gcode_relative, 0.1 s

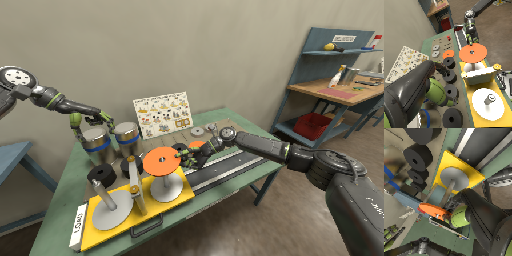R 470 61 226, -27 95 15, -6 14 -99, 1, tips 14 36 123, 24 52 125, 5 53 125, -10 43 56, -22 42 51. L 475 339 340, -19 -15 -97, -64 77 0, 70, tips 15 -4 125, 24 -89 126, 7 -89 126, -10 -40 66, -22 -39 60. Base. Head 0 34. Camera 112 2 620, 82 0 -57, 0 -100 0

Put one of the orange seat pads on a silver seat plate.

T1 G91 G1 X-0.2 Y0.0 Z-2.4 A0.0 B0.0 C0.0 S0.0
T2 G91 G1 X0.0 Y0.0 Z0.0 A0.0 B0.0 C0.0 S69.9
